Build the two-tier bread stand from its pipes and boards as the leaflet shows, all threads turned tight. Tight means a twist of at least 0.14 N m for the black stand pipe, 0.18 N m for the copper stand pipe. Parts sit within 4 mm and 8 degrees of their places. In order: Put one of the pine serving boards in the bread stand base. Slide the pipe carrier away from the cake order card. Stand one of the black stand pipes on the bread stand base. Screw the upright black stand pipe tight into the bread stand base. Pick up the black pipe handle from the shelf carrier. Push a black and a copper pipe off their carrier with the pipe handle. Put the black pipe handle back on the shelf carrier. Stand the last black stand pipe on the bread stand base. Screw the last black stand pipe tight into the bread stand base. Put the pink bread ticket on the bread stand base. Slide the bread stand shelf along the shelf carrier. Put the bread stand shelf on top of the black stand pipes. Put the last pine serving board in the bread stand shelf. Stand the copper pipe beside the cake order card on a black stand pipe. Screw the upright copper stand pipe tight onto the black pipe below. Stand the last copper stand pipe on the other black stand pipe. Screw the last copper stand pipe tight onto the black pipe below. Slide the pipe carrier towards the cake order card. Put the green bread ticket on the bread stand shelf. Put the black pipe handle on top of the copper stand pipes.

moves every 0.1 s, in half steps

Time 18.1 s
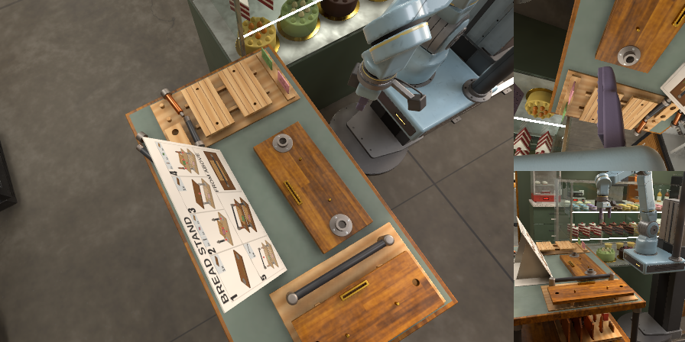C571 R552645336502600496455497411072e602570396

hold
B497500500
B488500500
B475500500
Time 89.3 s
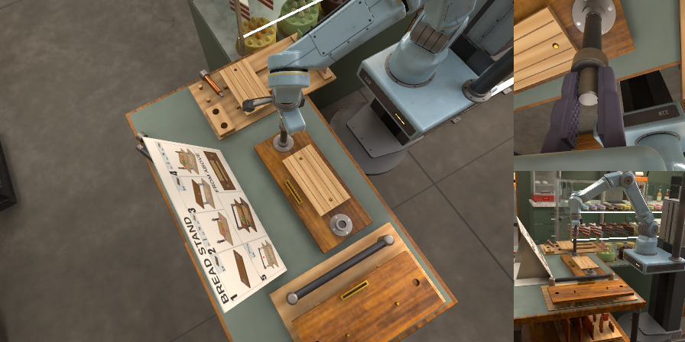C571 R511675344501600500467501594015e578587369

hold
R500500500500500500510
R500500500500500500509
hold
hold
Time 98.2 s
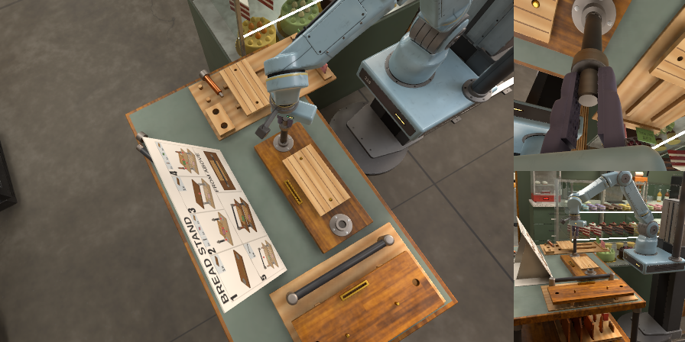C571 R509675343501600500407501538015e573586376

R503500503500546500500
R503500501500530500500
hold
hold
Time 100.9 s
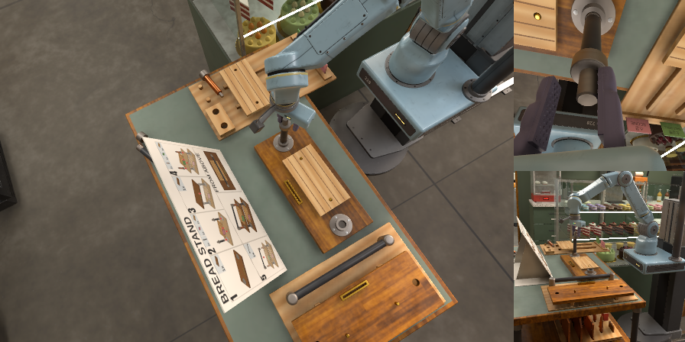C571 R509675344501600499416501554041e574587375

R484510507500478500500
R496518500502480499500
R502518499500488500500
R503516501
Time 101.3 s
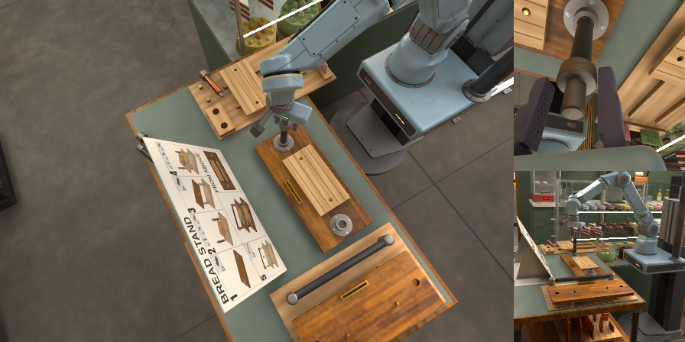C571 R507678344501600499409501542041e571588375

R504510498
R506504495
hold
hold
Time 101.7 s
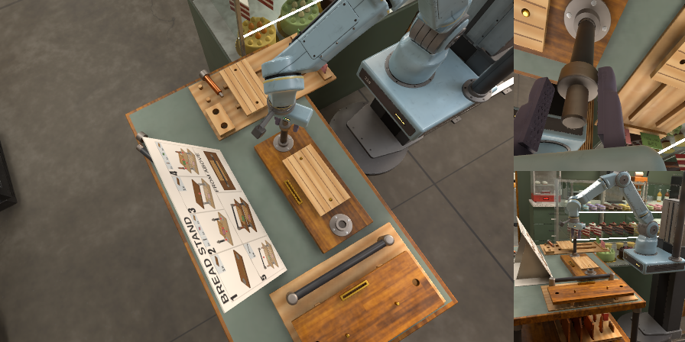C571 R508680344500600499409501542041e571588375

R502498499500500500460
hold
hold
hold
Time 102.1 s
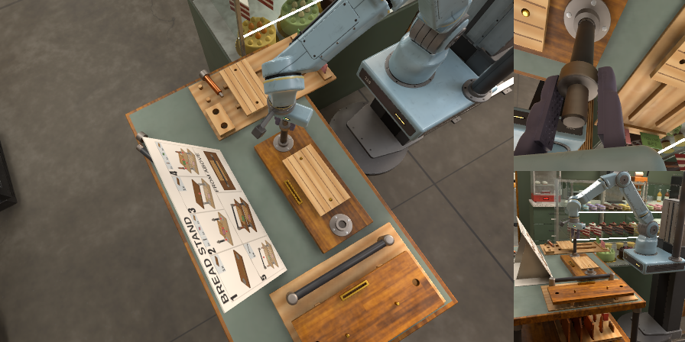C571 R508680344500600499409501542031e572588375

hold
hold
R502500499500502500500
R503500501500514500500
R503498503500528500500
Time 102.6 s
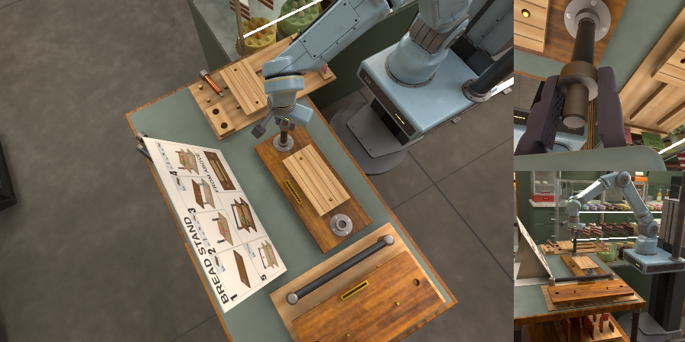C571 R508680344500600499411501545031e572588374

R503500503500534500500
R505500502500532500500
R505500502499526498500
R505500502499518498500
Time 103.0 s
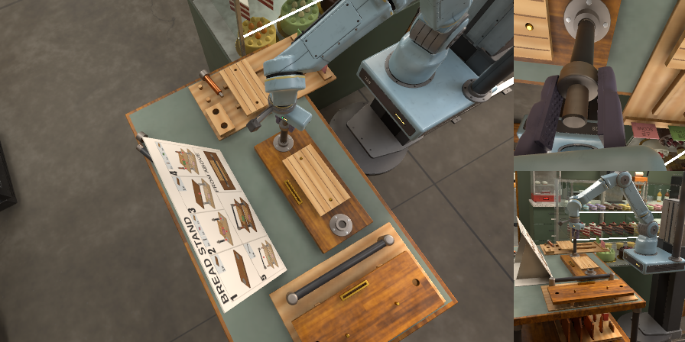C571 R508680345500600499422501563031e573588373

R503500501499514498500
R503500501500514500500
R503500501500514500500
R503500501500514500500
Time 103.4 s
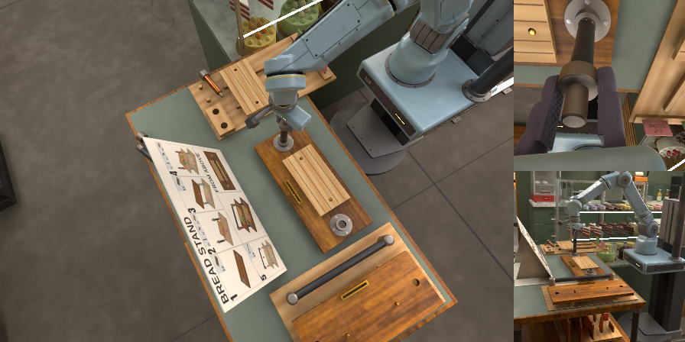C571 R509680345500600499428501570031e574588372

R503500501500520500500
R503500503500528500500
R503500501500520500500
hold
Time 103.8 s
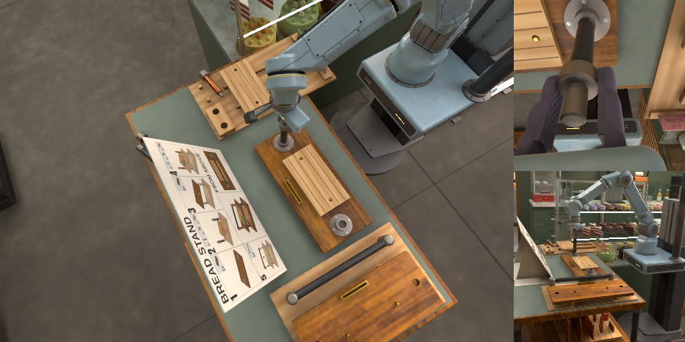C571 R509680346500600499438501579031e575588371

R500500500499504498500
hold
hold
R500500500500502500513
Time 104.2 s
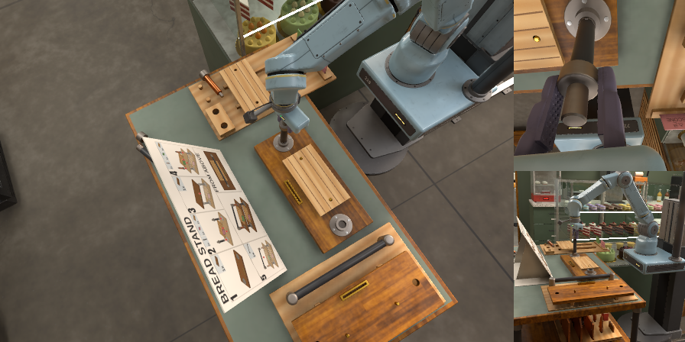C571 R509680346501600499439501579031e575588371

hold
hold
hold
hold
